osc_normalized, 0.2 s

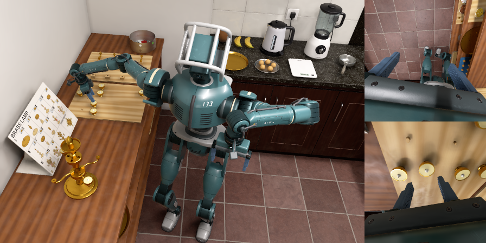R -102 -702 90, -17 26 -95, -83 -55 0, 55. L 381 229 443, 0 0 -100, 0 -100 0, 110. Base. Camera 1219 319 1407, -69 -23 -68, -36 93 4

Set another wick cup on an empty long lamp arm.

[-0.039, -0.012, -0.057, -0.002, 0.003, 0.015, 0.00, 0.000, 0.000, 0.000, 0.000, 0.000, 0.000, -1.00, 0.000, 0.000, 0.000]
